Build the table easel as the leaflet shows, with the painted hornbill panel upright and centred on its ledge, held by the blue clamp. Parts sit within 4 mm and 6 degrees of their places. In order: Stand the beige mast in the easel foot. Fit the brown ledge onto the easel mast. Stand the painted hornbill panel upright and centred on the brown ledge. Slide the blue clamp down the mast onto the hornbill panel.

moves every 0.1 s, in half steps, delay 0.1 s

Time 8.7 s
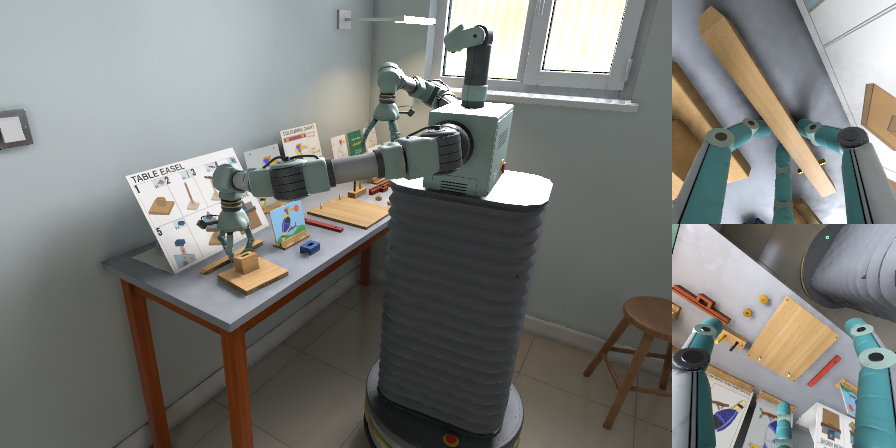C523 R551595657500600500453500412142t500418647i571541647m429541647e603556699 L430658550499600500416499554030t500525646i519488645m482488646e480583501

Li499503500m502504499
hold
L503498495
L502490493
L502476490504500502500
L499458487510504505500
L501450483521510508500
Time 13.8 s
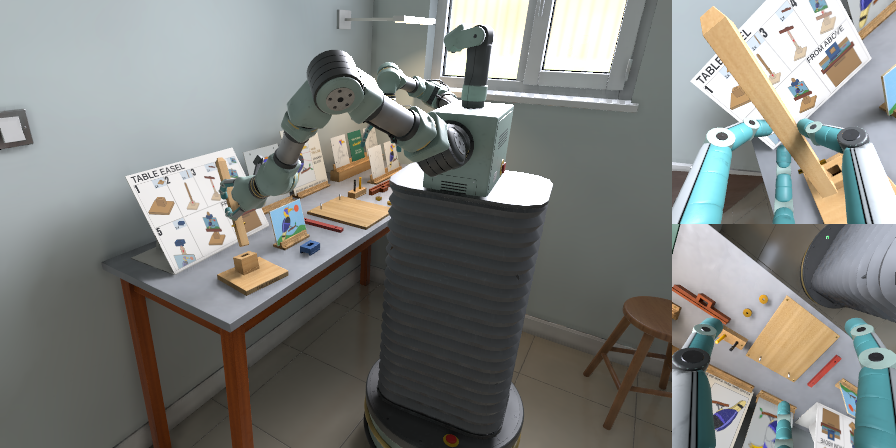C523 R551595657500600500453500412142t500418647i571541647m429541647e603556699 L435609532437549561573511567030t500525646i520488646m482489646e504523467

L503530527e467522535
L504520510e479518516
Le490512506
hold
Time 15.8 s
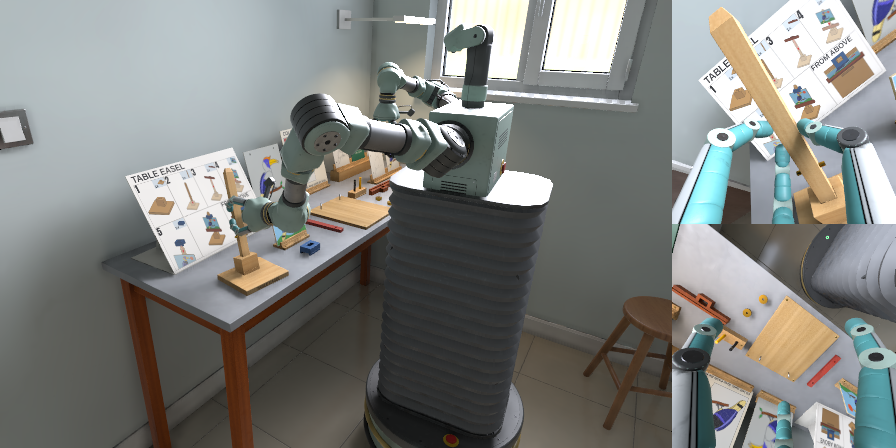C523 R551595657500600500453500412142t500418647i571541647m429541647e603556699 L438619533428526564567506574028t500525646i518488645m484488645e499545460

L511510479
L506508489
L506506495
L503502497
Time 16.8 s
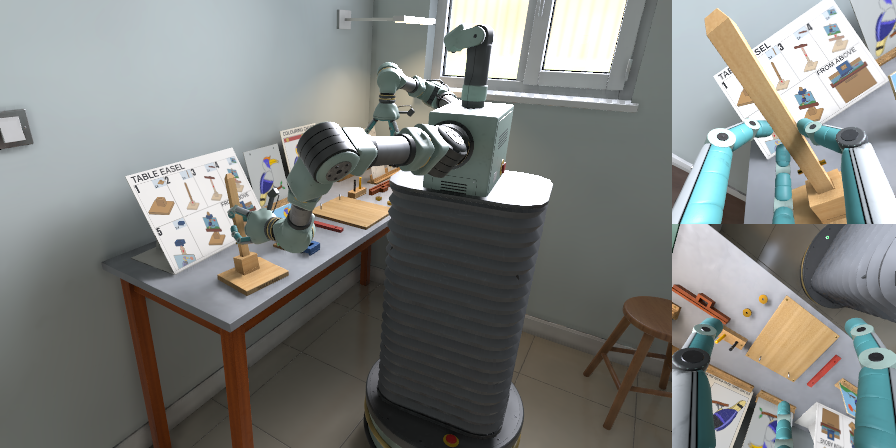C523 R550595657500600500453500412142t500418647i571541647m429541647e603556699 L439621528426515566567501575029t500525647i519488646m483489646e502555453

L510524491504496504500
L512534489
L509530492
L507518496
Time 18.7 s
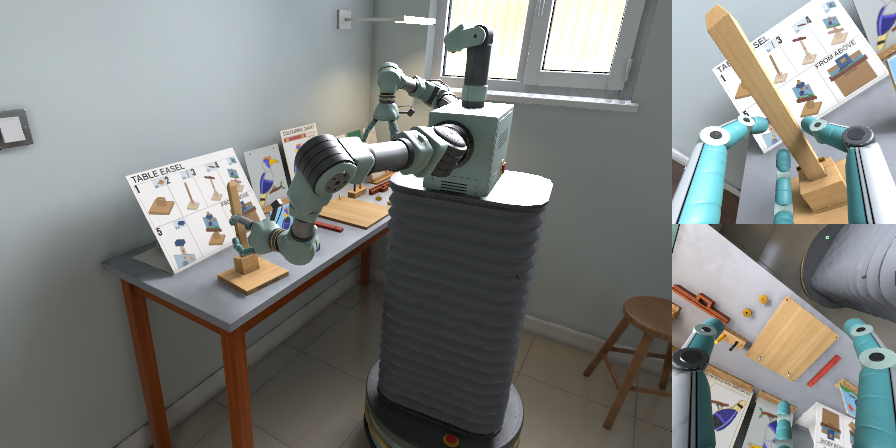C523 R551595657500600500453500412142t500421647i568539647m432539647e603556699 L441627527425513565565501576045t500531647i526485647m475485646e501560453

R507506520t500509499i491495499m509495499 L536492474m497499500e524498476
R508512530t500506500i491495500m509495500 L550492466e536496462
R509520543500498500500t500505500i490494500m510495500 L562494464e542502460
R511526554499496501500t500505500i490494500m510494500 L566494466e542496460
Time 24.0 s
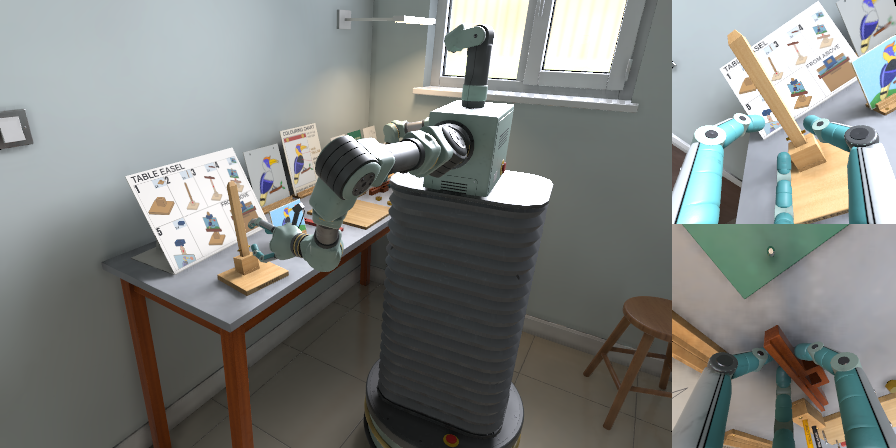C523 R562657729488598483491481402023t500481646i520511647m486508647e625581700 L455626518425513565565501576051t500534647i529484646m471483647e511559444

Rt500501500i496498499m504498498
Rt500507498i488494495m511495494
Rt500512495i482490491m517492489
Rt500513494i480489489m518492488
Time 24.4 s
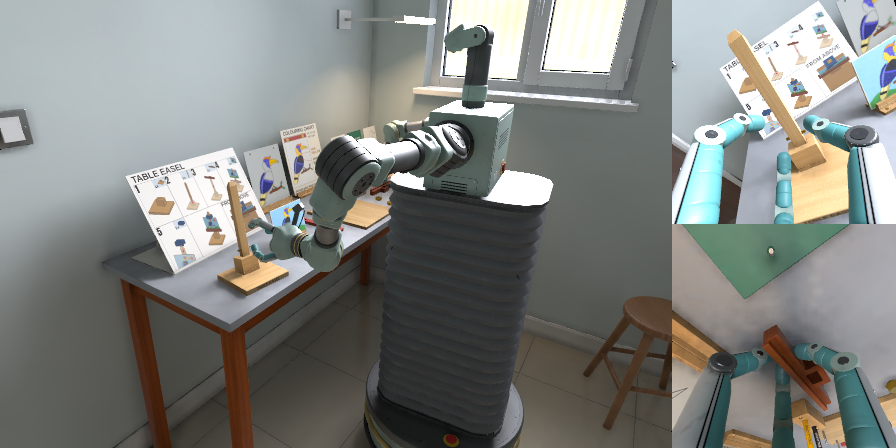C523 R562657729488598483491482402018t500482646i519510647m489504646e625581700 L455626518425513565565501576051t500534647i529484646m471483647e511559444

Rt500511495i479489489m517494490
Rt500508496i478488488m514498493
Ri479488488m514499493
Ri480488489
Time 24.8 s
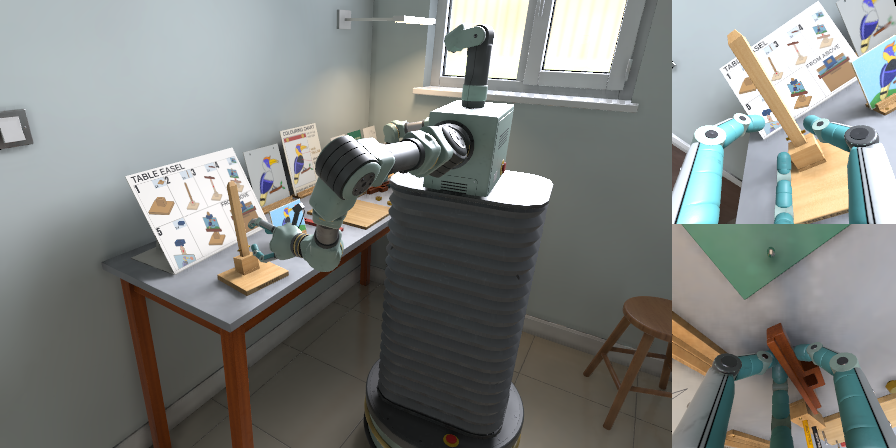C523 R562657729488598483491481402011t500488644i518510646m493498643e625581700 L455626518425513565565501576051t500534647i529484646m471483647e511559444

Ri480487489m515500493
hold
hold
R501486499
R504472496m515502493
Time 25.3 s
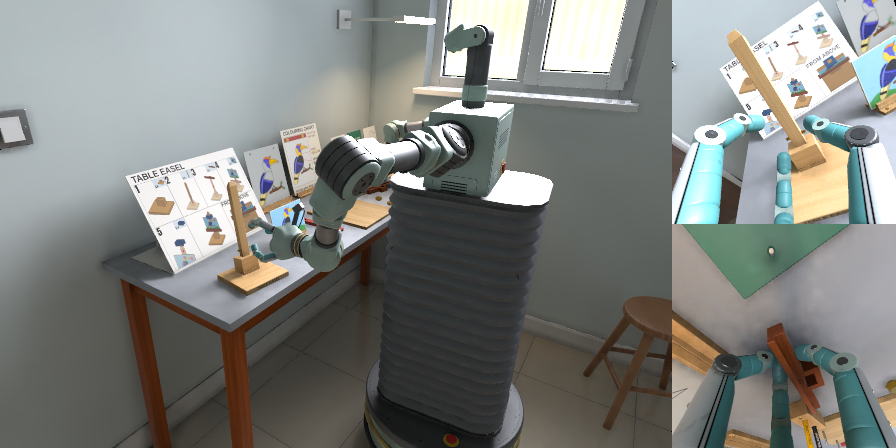C523 R561657729488598483491481402011t500488644i518511646m493498643e625581700 L455626518425513565565501576051t500534647i529484646m471483647e511559444

R515450492
R528428483
R539408478i480486488m516502493
R547396474
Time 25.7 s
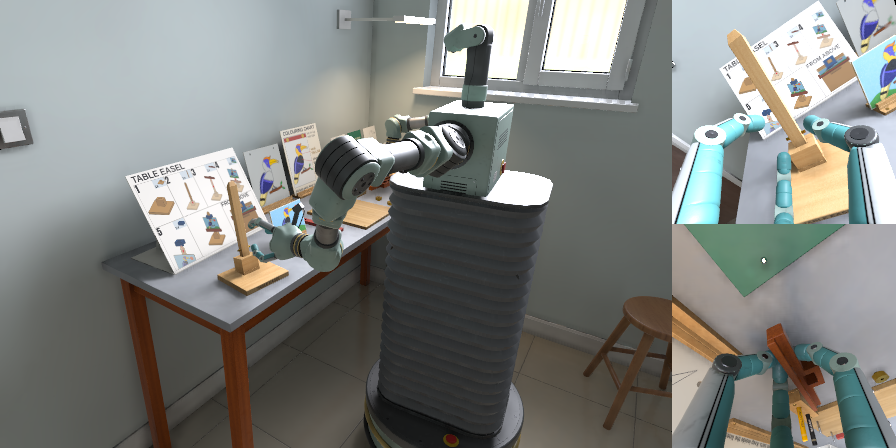C523 R564649728488598483491482402011t500488643i518510647m493499643e628578700 L455626518425513565565501576051t500534647i529484646m471483647e511559444

R545400476
R539414478m516503493
R528438483
R518458490
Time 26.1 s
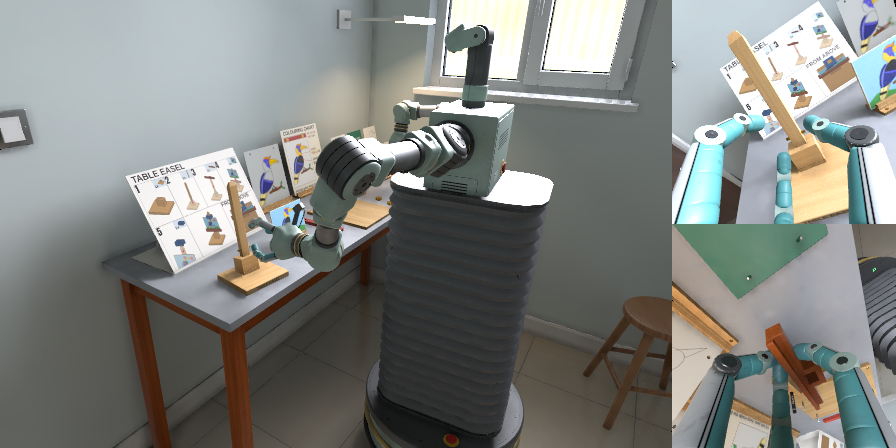C523 R571633724488598483491482402011t500488643i519510647m493499643e639572699 L456626518425513565565501576051t500534647i529484646m471483647e511559444

R510478494m516504493
hold
hold
R501496499
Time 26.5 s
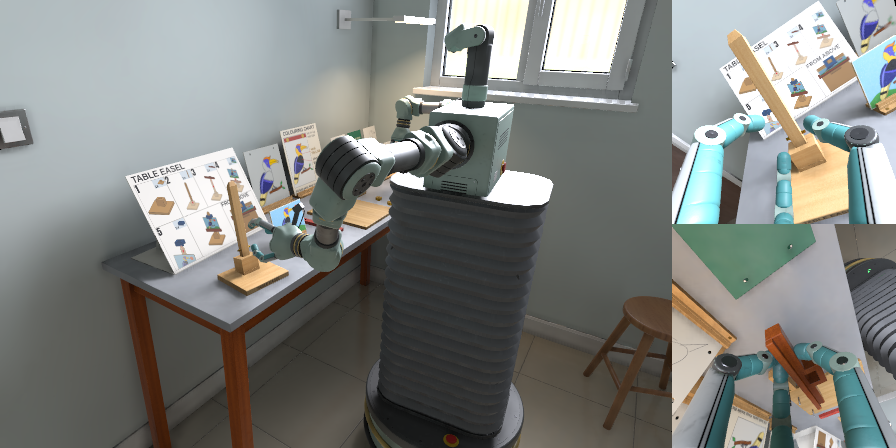C523 R573630723488598483491482402010t500488643i519510647m493499643e641571699 L455626518425513565565501576051t500534647i529484646m471483647e511559444

Rt500506497i479486487m516505493
hold
R501494499e499492501 L501494499
R501482499t500508496i478490489m514496491e497480500 L501482499e499486501
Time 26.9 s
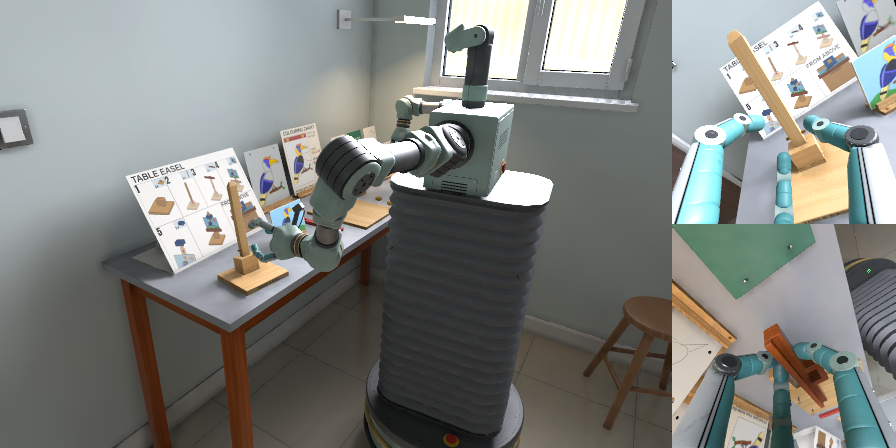C523 R573630723488598483491482402011t500488643i520509647m494500643e641571699 L455626518425513565565501576051t500534647i529484646m471483647e511559444

R501464499e497464500 L501466499e499468501
R501446499e496452501 L503446497e497448503
R501432499e496444501 L503432497e498432504
R501438499i481487489m515498492e496448501 L503436497e498438504
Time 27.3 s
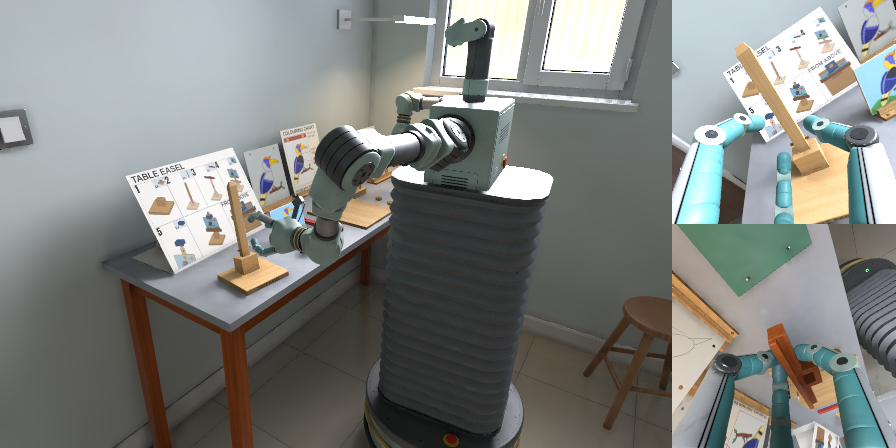C523 R573624723488598483491482402011t500488643i518511647m493498643e641566699 L455621518425513565565501576051t500534647i529484646m471483647e511555444

R501448499e497456500 L502448496e499452501
R501450499e497454500 L500450497e500454500
R500448497e497452500 L500448497e500452500
R500450497e496452501 L501452499e500456497
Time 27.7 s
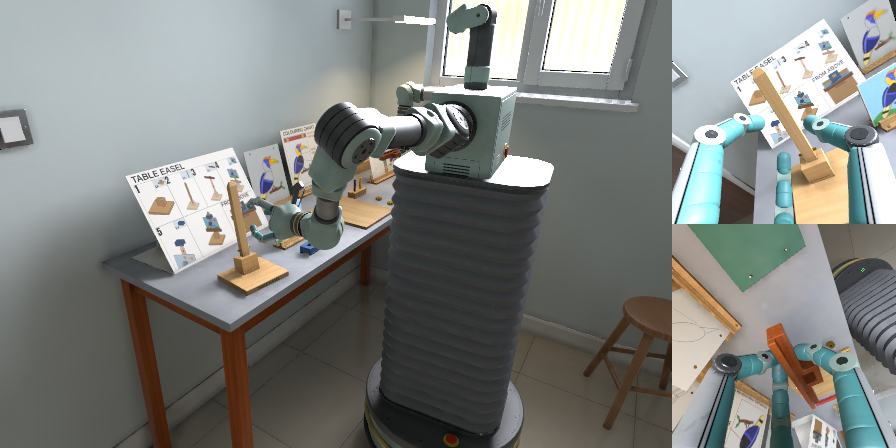C523 R573615724488598483491482402011t500488644i518510647m493498643e641558699 L455611518425513565565501576051t500534647i529484646m471483647e511545444

R503448497e497450500 L503450497e500454500
R503450497i481487489m515499492e497452500 L501450499e499454499
R501458499e497448500 L502456496e502464496
R501474499
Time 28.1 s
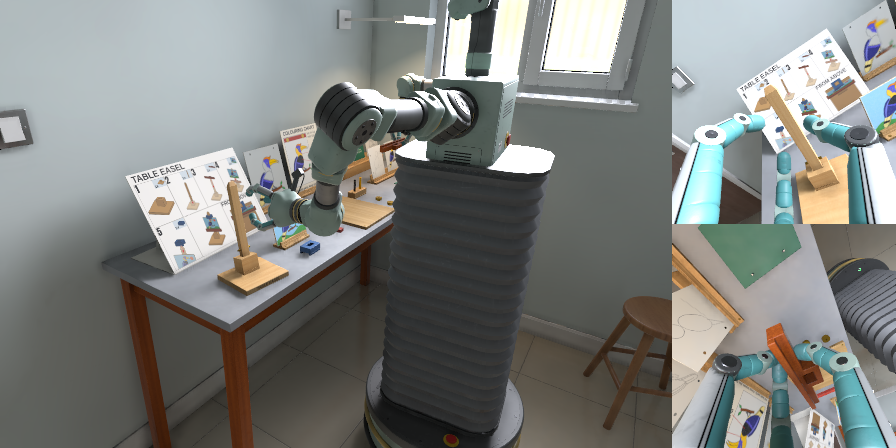C523 R572606723488598483491482402011t500488644i519510647m493498643e641549699 L455603518425513565565501576051t500534647i529484646m471483647e511537444

hold
L503498497
hold
Ri481486489m516500492
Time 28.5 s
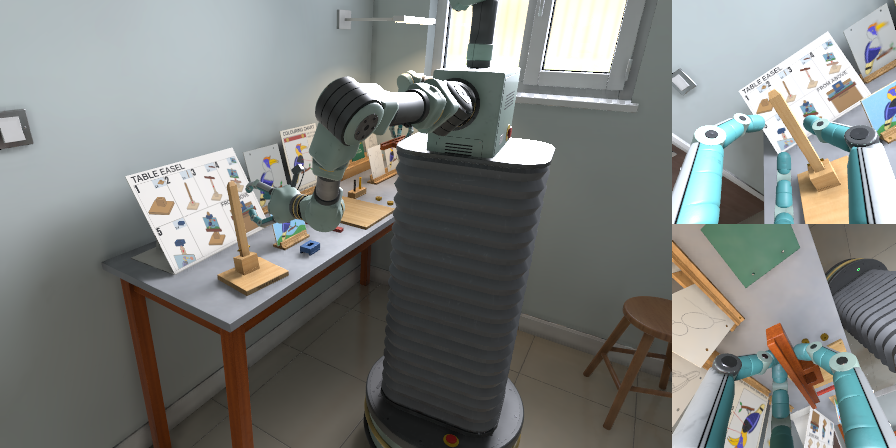C523 R572605723488598483491482402011t500488644i519510647m493498643e641545699 L455601517425513565565501576051t500534647i529484646m471483647e511534444

hold
hold
B500502501
L501496499 B500507505
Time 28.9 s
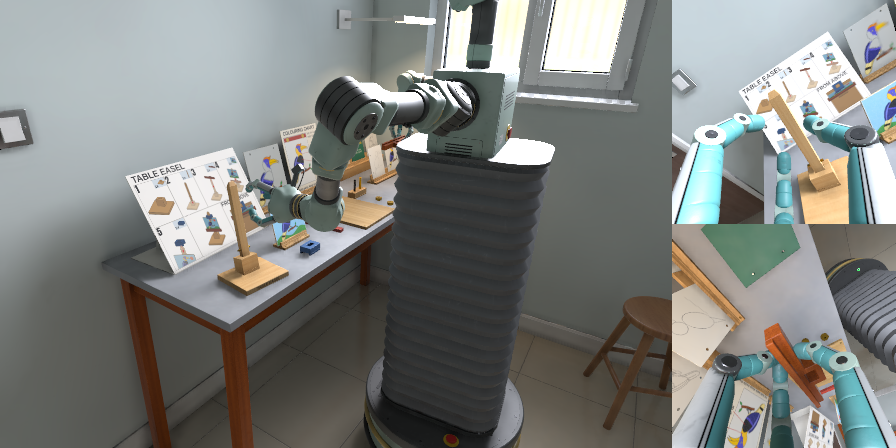C523 R572605724488598483491482402011t500488644i520509647m494499643e641545699 L455601518425513565565501576051t500534647i529484646m471483647e511534444

B500516510
B500525516
B500534522
B499542528
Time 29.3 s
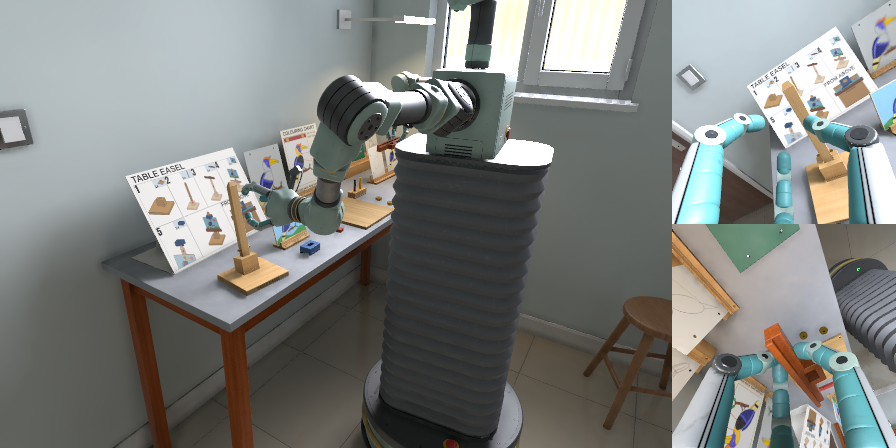C523 R564605717488598482494481402011t500488644i520509647m494499643e635545695 L454601507423513562563501578051t500534647i529484646m471483647e512534436

B498550533
B498556537
B498561540
B498566543
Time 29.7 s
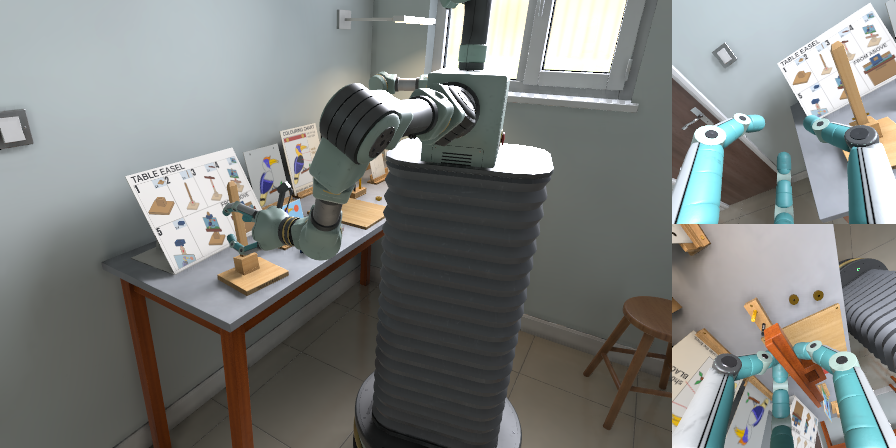C523 R539605692490598481504481402011t500488644i520509647m494499643e614545679 L450601473417513554555501584051t500534647i529484646m471483647e514534411

B498569545
B497570546
B497571547
B497571547
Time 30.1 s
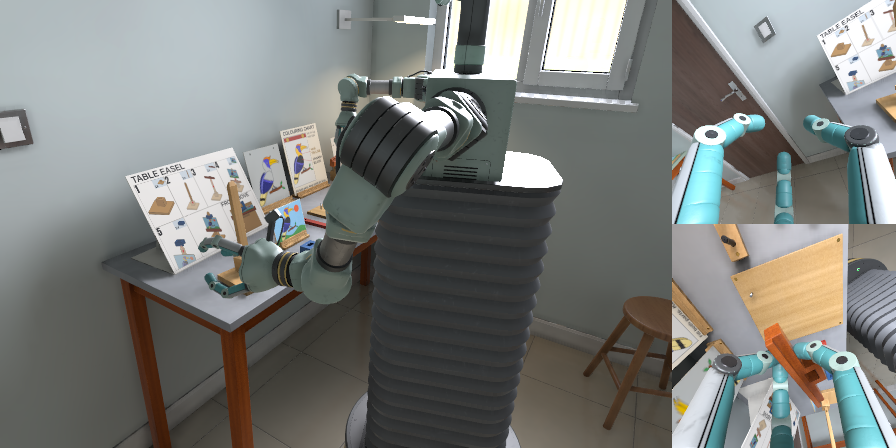C523 R510605657493598480516481403011t500488644i520509647m494499643e587545655 L450601428411513543544501590051t500534647i529484646m471483647e522534376

B498569545
B498565543
B498561540
Ri480487488m515501492 B498556537
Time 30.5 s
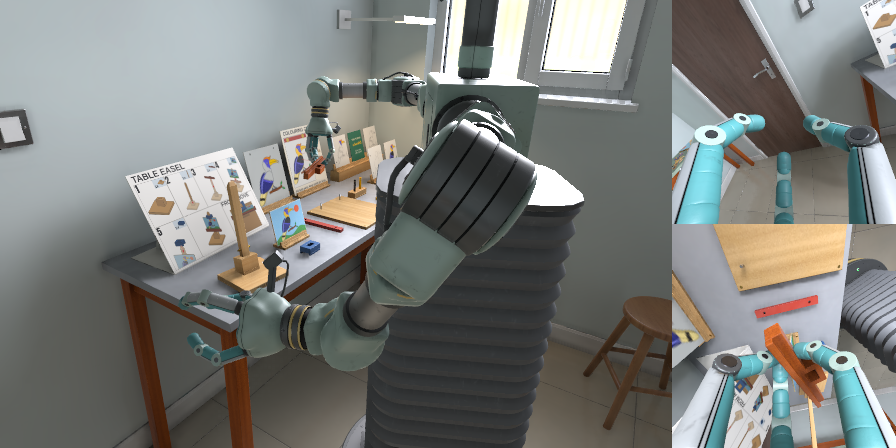C523 R487604618495598480529482406011t500488644i520509647m494499643e563545626 L456601384406513532532500595051t500534647i529484646m471483647e534534341

B498550532
B499542528
B499534523
R503500506499500501500 B500526517
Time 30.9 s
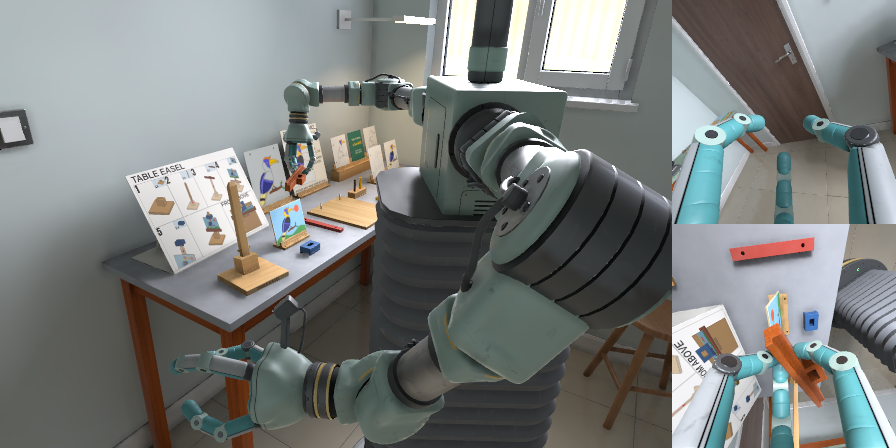C523 R474604590497598479537482409010t500488644i520509647m494499643e547545602 L464601353404513523523500597051t500534647i529484646m471483647e547534316

B500517511
hold
hold
hold
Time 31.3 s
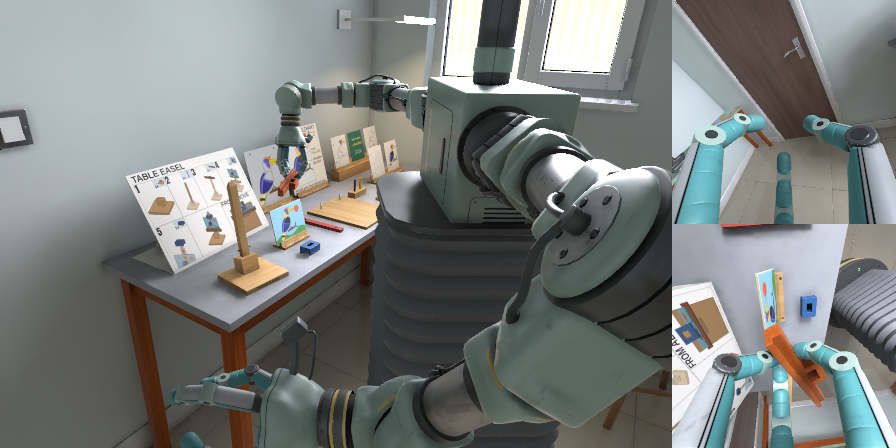C523 R470604581497598479540482410010t500488644i520509647m494499643e542545593 L467602344403513520521500598051t500534647i529484646m471483647e552534307

R503500503
hold
hold
R502486493
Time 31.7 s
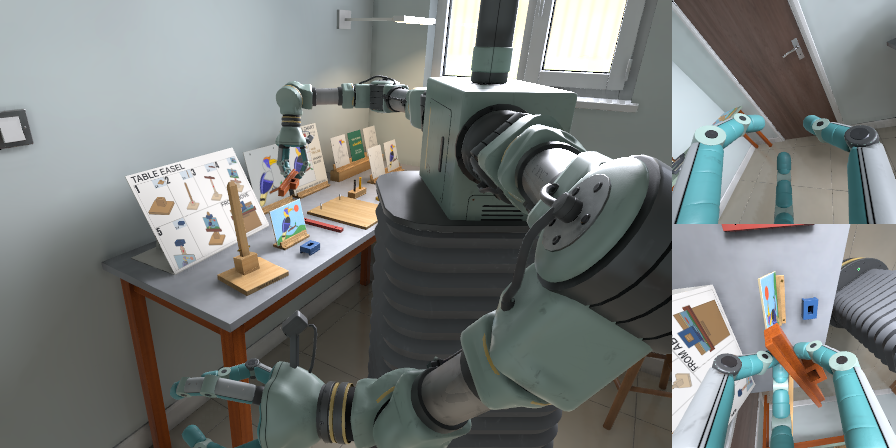C523 R470605582497598479539481410010t500488644i520509647m494499643e542545594 L467601346403513520521501598051t500534647i529484646m471483647e552534308

R499478493500496500500
R494468490499488501500
R487466482497480503500
R482466476497470503500
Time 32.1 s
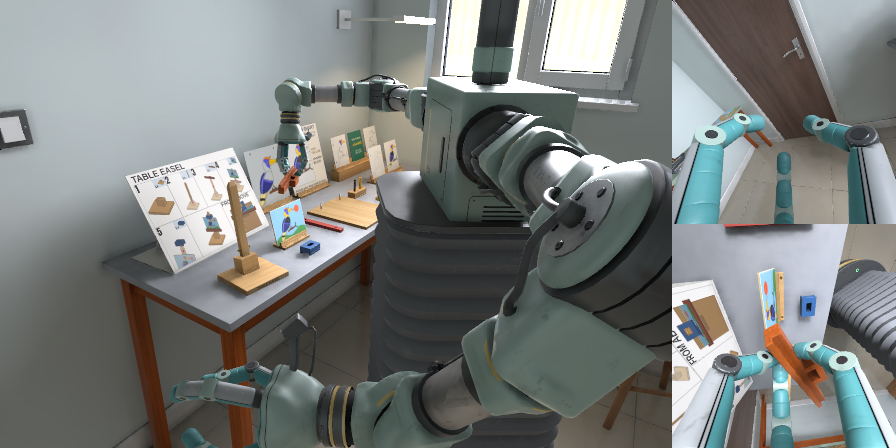C523 R469602581498598478543481412010t500488644i520509647m494499643e542544593 L467601345403513520521501598051t500534647i529484646m471483647e552534307

R479470470497462503500
R479472468496456504500
R479476468496452504500
R479478468496452504500
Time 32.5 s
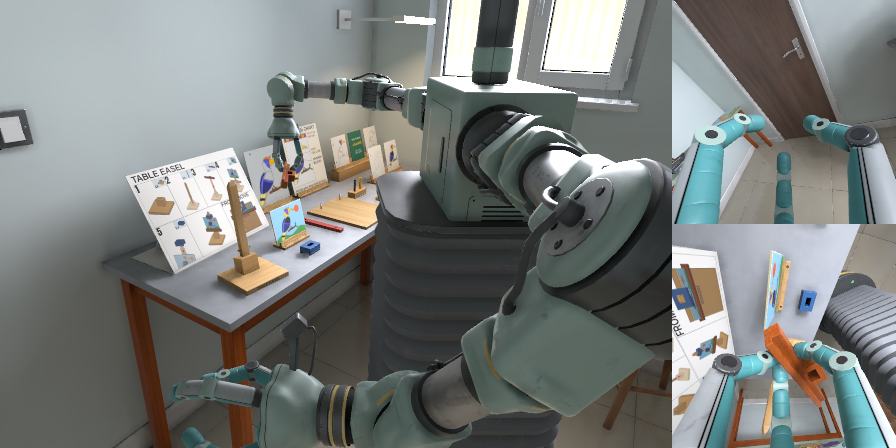C523 R466597576501597476561480423010t500488644i520509647m494499643e536543592 L467601345403513520521501598051t500534647i529484646m471483647e552534308

R478480469496450504500
R476482467496452504500
R476482467496452504500
R477482465496452504500m515502492
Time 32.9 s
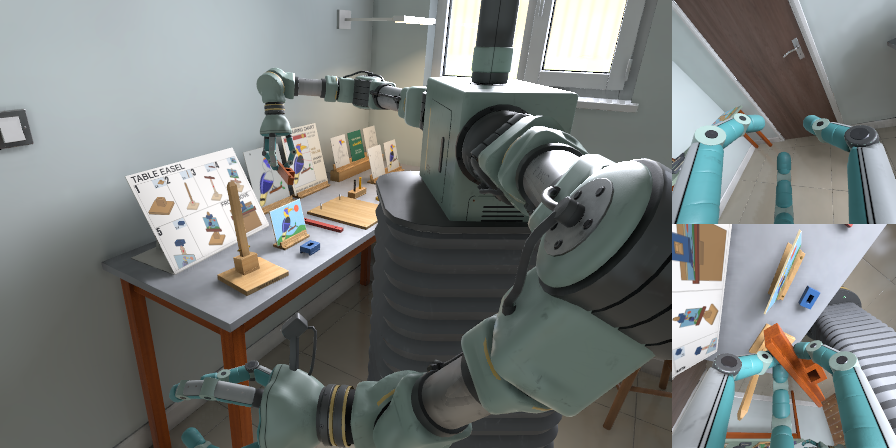C523 R462594571506597475580480444010t500488644i520509647m494499643e530542589 L467601345403513520521501598051t500534647i529484646m471483647e552534308

R476484467496452504500
R477484465496452504500
R475484466496452504500i478490488m514497491
R477484465497452503500
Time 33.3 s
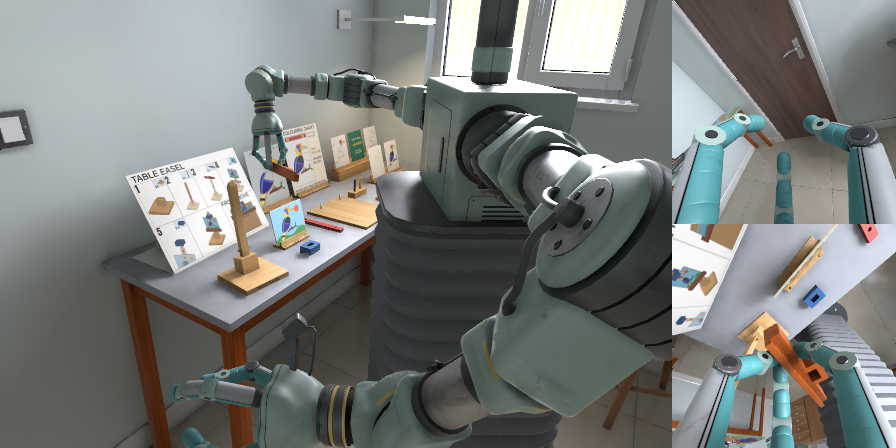C523 R458592565511596474593481469010t500489643i520509647m494499643e522540586 L467601345403513520521501598051t500534647i529484646m471483647e552534308

R476486467497452503500
R477486465496450504500
R477486465497450505500i480487489m515498492
R477486465497452505500
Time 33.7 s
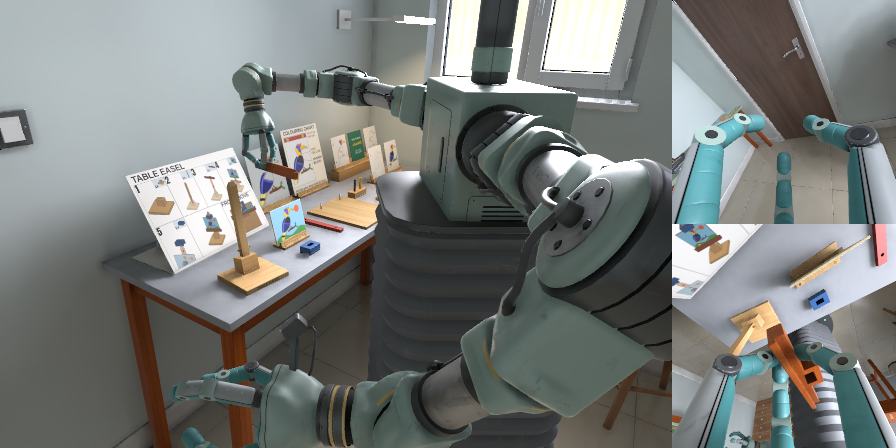C523 R453590560516596476598482497010t500489643i518510647m493498643e515538581 L467601345403513520521501598051t500534647i529484646m471483647e552534307

R478486466497452505500
R477486465496452504500
R477488465496452504500
R477488465496452504500
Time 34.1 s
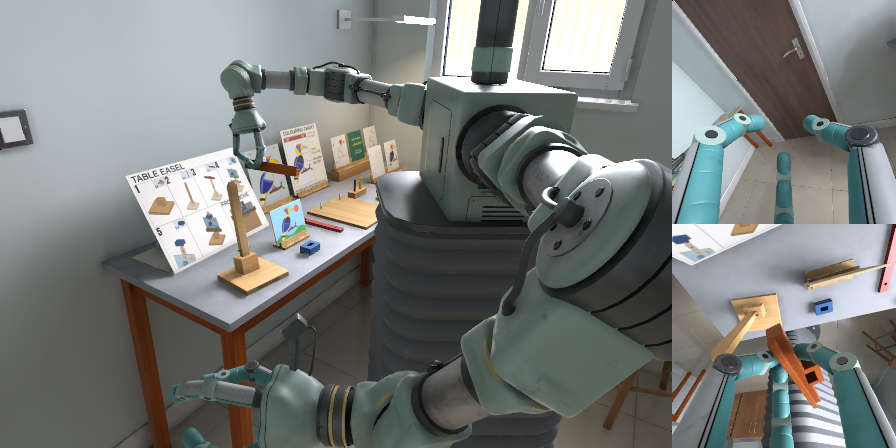C523 R449588554520596479596485524010t500489643i519510647m493498643e509535576 L467601345403513520521501598051t500534647i529484646m471483647e552534307

R477488465497452503500
R477488465497452503500
R478488463498452504500i481487489
R479488465498452504500
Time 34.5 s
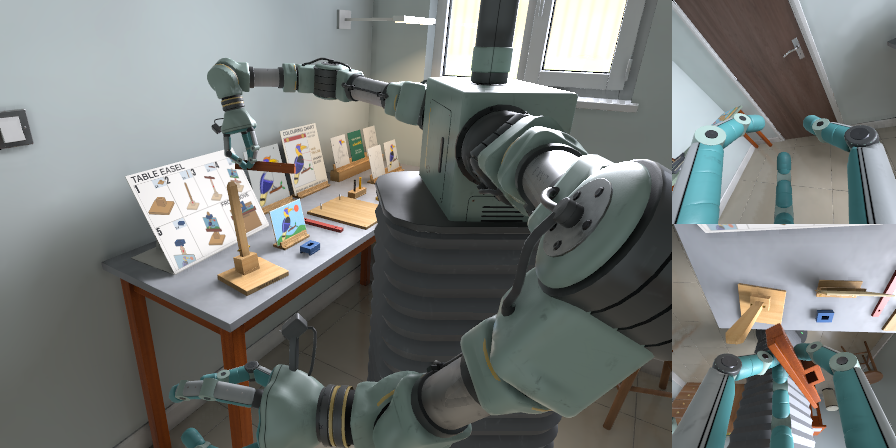C523 R445587548524596484586488550010t500489643i519510647m493498643e502532569 L467601345403513520521501598051t500534647i529484646m471483647e552534308

R479488465498452504500
R479488465497452503500
R478488463497452503500
R478488463498450504500
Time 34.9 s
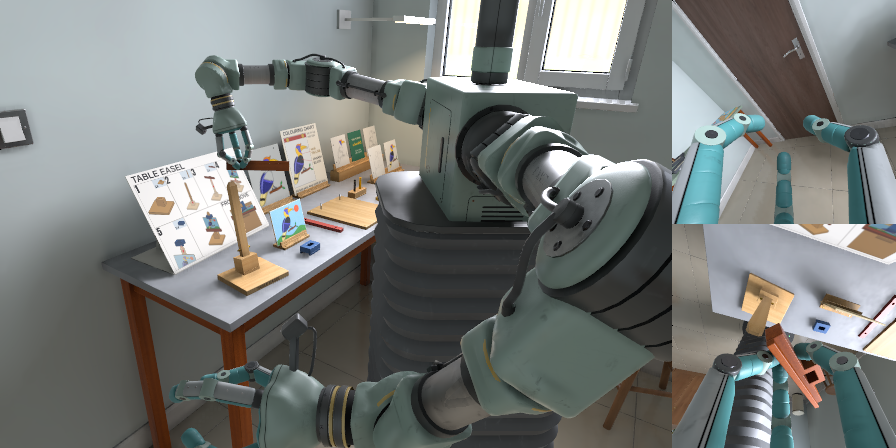C523 R441585542526596489569490572010t500489643i519510647m493498643e496530563 L467601345403513520521501598051t500534647i529484646m471483647e552534308

R478488463498450504500
R481488463500452503500
R481488463500452503500
R482490462501452504500i481486489m515499492
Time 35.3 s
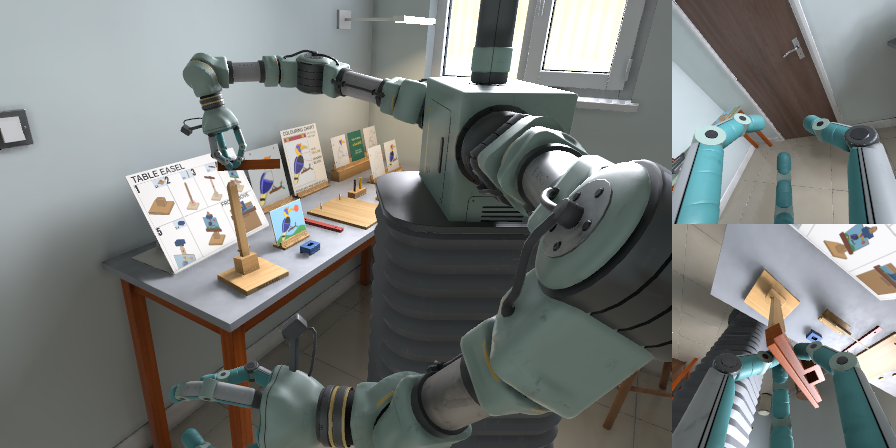C523 R437584536526596496546492589010t500489643i519510647m493498643e491527555 L467601345403513520521501598051t500534647i529484646m471483647e552534307

R481490463500452506500
R482492465500454506500
R484494466498458504500
R484498464500466503500
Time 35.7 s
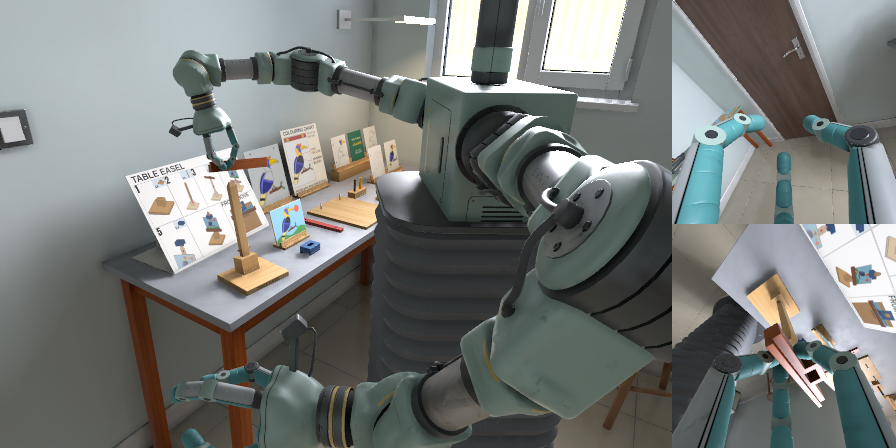C523 R433582530524597503520492598010t500489643i520509647m494499643e488524549 L467601345403513520521501598051t500534647i529484646m471483647e552534307

R485502462500474503500
R492508470500484503500
R497512481
R502510493500496500500
